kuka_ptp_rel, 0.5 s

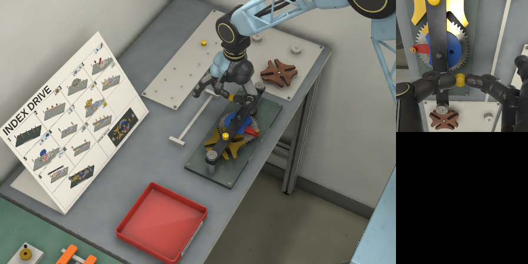R joints 7 28 -4 110 3 41 -14, 665 -110 96, 2 0 -100, 100 2 2, 12, tips 0 -21 157, 30 96 176, 0 14 160, -30 94 176. Torso joints 497. Base. Camera 154 940 1371, 32 -54 -78, -86 -51 0

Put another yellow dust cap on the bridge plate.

PTP_REL {A1 -1.58, A2 -2.24, A3 0.22, A4 6.35, A5 -0.14, A6 -4.16, A7 1.69}
GRIP(0.1)
SET_thumb({thumb_x 0.0, thumb_y -3.1, thumb_z 2.3})
SET_index({index_x 0.0, index_y -1.9, index_z 0.4})
SET_middle({middle_x 0.0, middle_y 7.2, middle_z 4.1})
SET_ring({ring_x 0.0, ring_y -1.2, ring_z 0.6})
